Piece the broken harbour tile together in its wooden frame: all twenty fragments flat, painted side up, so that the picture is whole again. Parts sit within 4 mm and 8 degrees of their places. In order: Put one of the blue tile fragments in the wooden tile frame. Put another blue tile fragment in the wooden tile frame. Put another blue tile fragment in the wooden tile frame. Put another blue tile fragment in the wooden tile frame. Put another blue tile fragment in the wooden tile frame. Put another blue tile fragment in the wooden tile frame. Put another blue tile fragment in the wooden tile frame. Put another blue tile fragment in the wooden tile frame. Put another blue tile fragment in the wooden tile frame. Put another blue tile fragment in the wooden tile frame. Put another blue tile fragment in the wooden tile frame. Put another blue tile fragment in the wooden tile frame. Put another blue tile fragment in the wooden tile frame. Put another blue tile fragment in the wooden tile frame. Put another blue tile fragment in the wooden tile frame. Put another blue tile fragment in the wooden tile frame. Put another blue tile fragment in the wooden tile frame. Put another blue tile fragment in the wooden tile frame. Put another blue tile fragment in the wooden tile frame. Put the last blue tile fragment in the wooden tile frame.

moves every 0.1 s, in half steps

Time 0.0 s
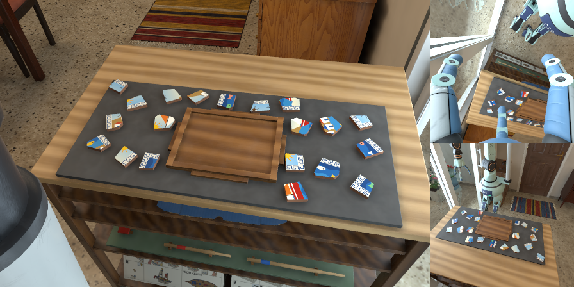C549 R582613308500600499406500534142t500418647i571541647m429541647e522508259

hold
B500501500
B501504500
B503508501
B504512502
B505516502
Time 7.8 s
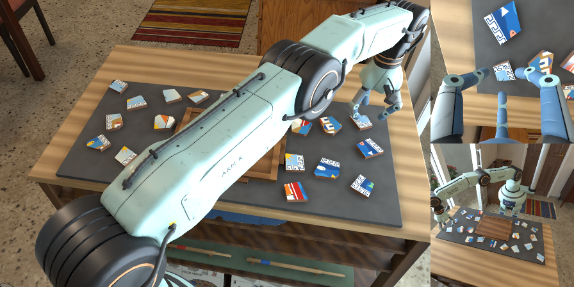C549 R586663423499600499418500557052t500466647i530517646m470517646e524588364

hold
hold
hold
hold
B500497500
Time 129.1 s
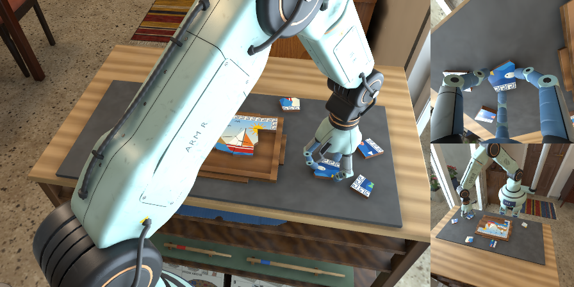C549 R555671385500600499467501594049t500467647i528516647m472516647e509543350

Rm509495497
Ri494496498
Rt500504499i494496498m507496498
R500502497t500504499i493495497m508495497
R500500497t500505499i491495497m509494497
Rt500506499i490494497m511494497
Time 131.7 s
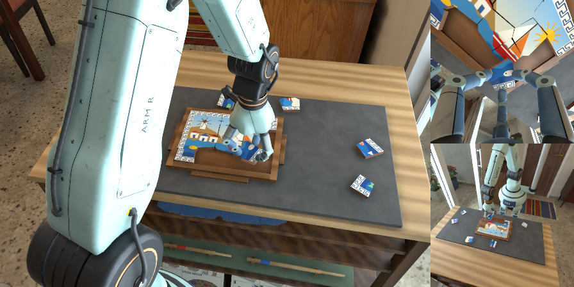C549 R507660391501600500600499503040t500471646i524514646m476514646e482526348

R415500511501598501500
R413500511500600503500
R415500511500596503500
R425500509500586500500
R442502509500568500500
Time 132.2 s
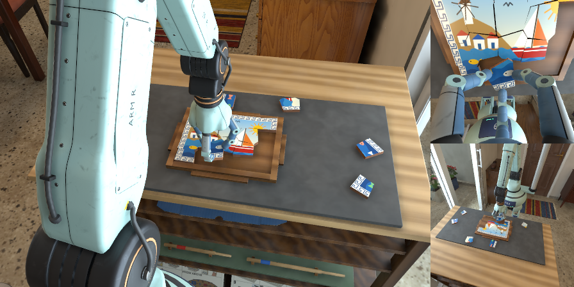C549 R485660394501600499568499427040t500470646i524514646m477514646e472524349

R459508506501548501500
R477516504501528501500
R490518502
R497516500
hold
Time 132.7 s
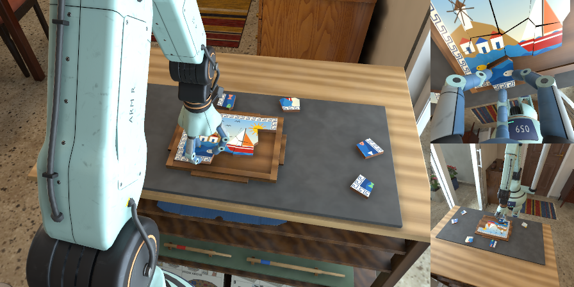C549 R481664394500600500554500416040t500470646i524514646m477514646e470525352

hold
R500500500
R500500500500502500500
hold
hold
R501502499500502500500
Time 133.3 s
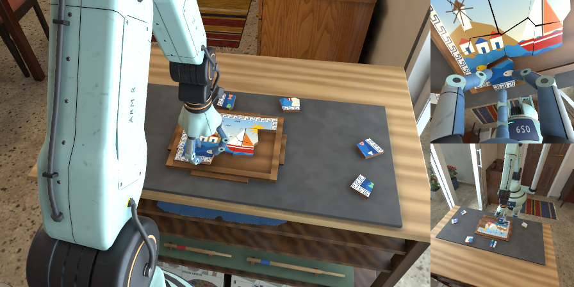C549 R481664394500600500553500415040t500470646i524514646m477514646e470525352

R501504496500504500500t500506498i494496497m507495497
R501506496m506496497
R500508500t500505499i495496498m506496498
R499508507
R498504514500498500500i496497498m505497498
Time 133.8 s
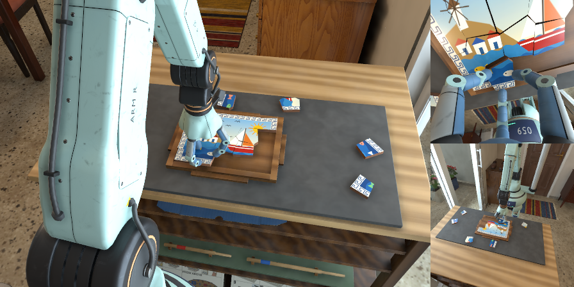C549 R481666394500600500551500414040t500470646i524514646m477514646e471526354

R498504511t500504498
R499504504
R500506500
R500506500
R500504500t500504499
